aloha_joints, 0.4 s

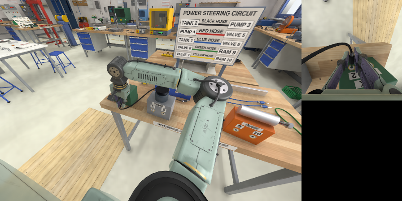R joints 16 105 -78 112 103 -84 99, 562 347 57, 6 21 -98, 0 98 21, 14. Torso joints 585. Base. Head 22 42. Camera 233 31 471, 69 27 -67, 37 -93 0
[0.277, 1.826, -1.358, 1.957, 1.798, -1.469, 1.731, 0.12, 0.585, 0.000, 0.000, 0.000, 0.380, 0.740]

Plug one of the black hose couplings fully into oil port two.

[0.278, 1.820, -1.363, 1.930, 1.791, -1.475, 1.703, 0.05, 0.585, 0.000, 0.000, 0.000, 0.380, 0.740]
